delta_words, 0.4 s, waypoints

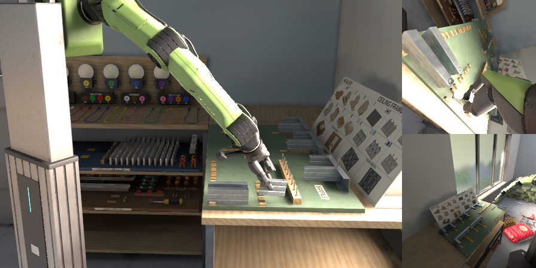R 200 500 1190, 50 85 -16, 9 13 99, 0, tips 15 39 124, 26 49 125, 7 52 124, -10 43 56. Base. Camera 579, 0 28 96, 100 0 0

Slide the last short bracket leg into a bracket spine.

R right 5 up 18 away 6 tipaway 1 ccw 3 tipleft 2t504522491i494488495m499493496r500500500 B500500500
